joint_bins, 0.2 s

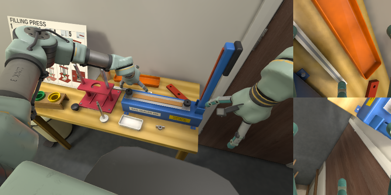R joints 96 44 -91 131 -127 105 -129, 413 -165 1071, 17 4 -99, 98 5 17, 142, tips 0 -82 147, 71 41 147, -71 41 147. L joints 91 37 -122 91 -143 56 68, 643 259 915, 53 6 -85, 84 9 53, 142, tips 0 82 147, 71 -41 146, -71 -41 147. Torso joints 447. Base. Head 17 50. Camera 100 23 1478, 61 19 -77, 29 -96 0

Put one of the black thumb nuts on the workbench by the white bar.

128 128 128 128 128 128 128 255 128 128 128 128 128 128 128 128 128 130 128 127 129 129 129 126 245 128 122 128 122 131 128 134 131 128 128 128 128 128 128 128
